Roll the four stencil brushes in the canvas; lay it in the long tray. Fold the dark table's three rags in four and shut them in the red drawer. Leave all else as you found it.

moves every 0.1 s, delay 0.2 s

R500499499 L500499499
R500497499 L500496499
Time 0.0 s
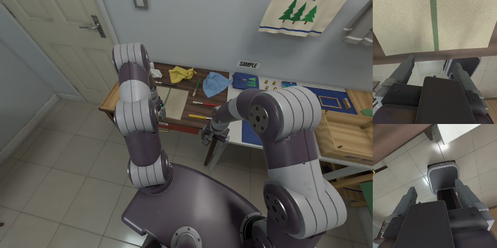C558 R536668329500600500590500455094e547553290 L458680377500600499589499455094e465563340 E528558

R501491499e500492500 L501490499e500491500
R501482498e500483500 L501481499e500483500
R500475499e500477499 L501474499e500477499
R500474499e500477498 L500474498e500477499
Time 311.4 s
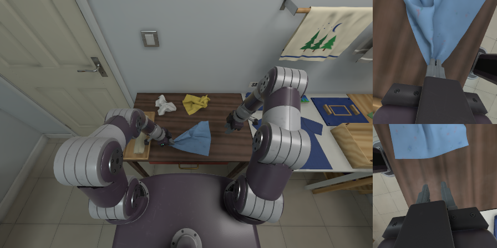C558 R559685357476597502503499600030e566567324 L482705344542591507518499402002e457591307 E500557

R466513474501504507500
R467514475501504507500
R469514477501504507500
R472516479501504506500
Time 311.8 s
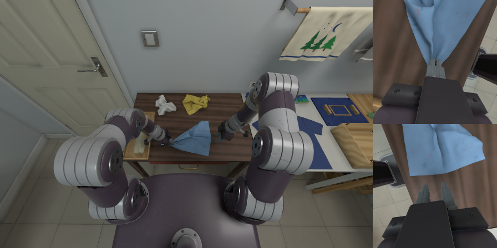C558 R545691346468595504509499600030e562570322 L482705344542591507518499402002e458591307 E500557

R475518481501503505500
R478518484500502504500
R482516487500502504500
R486513489
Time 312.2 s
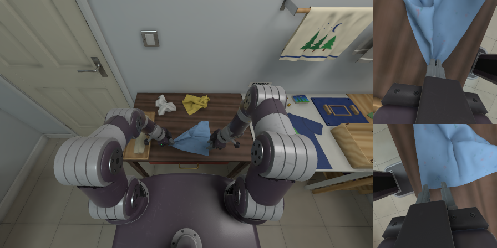C558 R535698338461592506514499599030e557577318 L482705344542591507518499402002e458591307 E500557

R491509492501501502500
R495503496
hold
hold
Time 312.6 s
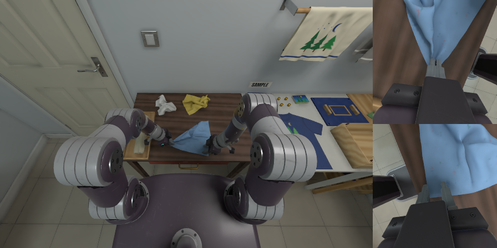C558 R530703334459591507516500599030e554583316 L482705344542591507518499402002e458591307 E500557

R500500499
hold
R500501499
R500503499
R501506499e500507497 Le500500501
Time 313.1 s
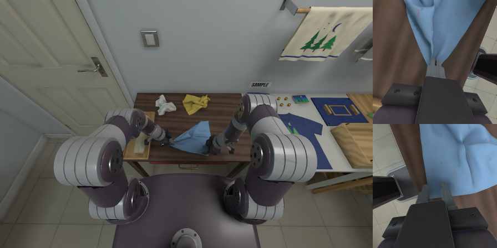C558 R529704334458591507516500599030e554583316 L482705344542591507518499402002e458591307 E500557

R501507498
R501506498
R501504499
hold
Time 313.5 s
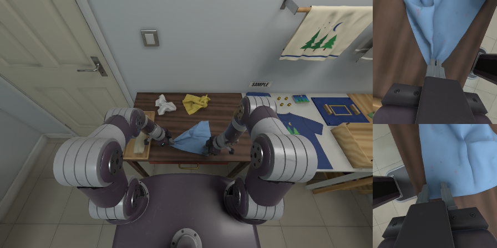C558 R530705334458591507516500599030e554585315 L482704344542591507518499402002e458590307 E500557

R500500499
hold
hold
hold
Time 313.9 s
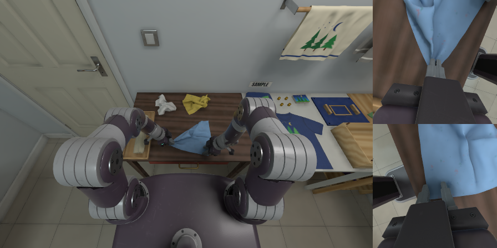C558 R530707334458591507516500599030e554586316 L482704344542591507518499402002e458590307 E500557

R500500499
R500501499
R500501499
R500501499
hold
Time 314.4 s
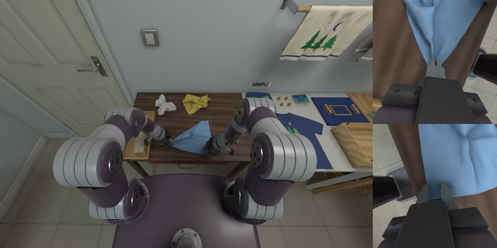C558 R530707334458591507516500599030e554586316 L482704344542591507518499402002e458590307 E500557

R500502499500500500493
hold
R500501499
hold
R500501499500500500496
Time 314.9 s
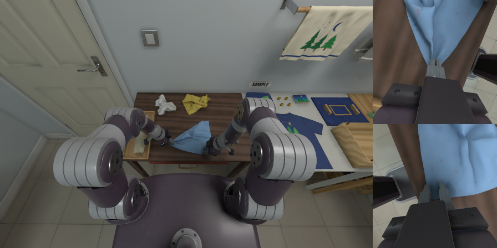C558 R530707334458590507516500599023e554586316 L482704344542591507518499402002e458591308 E500557

hold
R500501499500500499494
hold
R499501499500500500495
